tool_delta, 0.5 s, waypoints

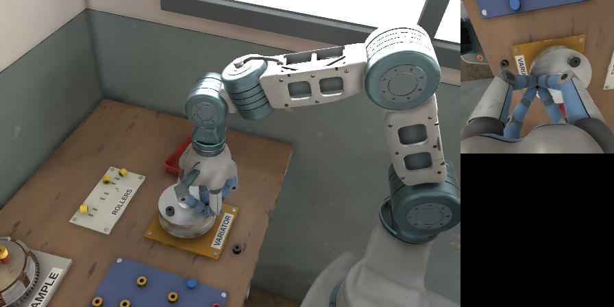R -12 678 562, 0 100 0, -33 0 95, 11, tips 0 -15 156, 16 0 156, 0 15 156, -15 0 156. Camera 764, 4 69 72, 100 -5 0

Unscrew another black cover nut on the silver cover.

R500499502500500373489t500519489i469500478m500470480r530500479
